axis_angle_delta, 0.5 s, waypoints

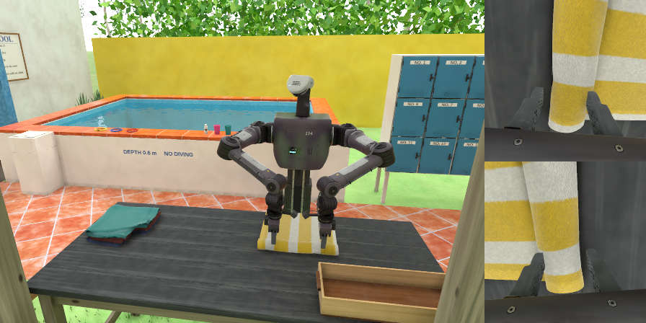R 456 -108 69, -14 0 -99, 99 0 -14, 50. L 456 111 69, -13 0 -99, -99 0 13, 52. Base. Camera 1750 -44 898, -93 -15 -34, -16 99 -1

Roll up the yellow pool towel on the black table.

right position: 0.4 -0.1 -3.7; rotation: 0.03 1.00 0.00 6.3; gripper: 4.7
left position: 0.1 0.0 -3.7; rotation: 0.04 1.00 0.01 6.6; gripper: 4.7
base: 0.0 0.0 0.0
